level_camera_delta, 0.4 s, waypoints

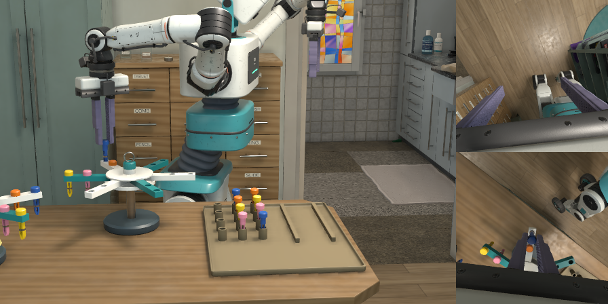R -324 427 1762, -1 100 0, 85 0 53, 19. L 289 328 2317, 0 100 0, -20 0 -98, 128. Base. Camera 620, 0 25 97, 100 0 0

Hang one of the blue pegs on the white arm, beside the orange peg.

R500539500500500500481 L500500500 B500500500
